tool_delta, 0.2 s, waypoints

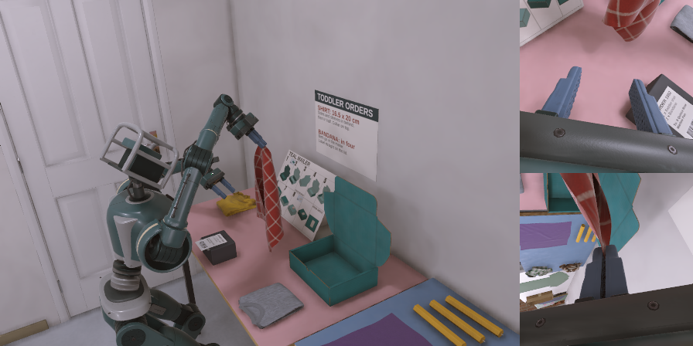R -34 569 1540, 65 72 -25, 52 -17 84, 2. L -206 846 1706, 69 58 -43, -52 -1 -86, 55. Base. Camera 1055, -3 41 91, 100 8 0

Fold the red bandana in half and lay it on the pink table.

R498495502500497488498 L499501501496501503500 B500500500
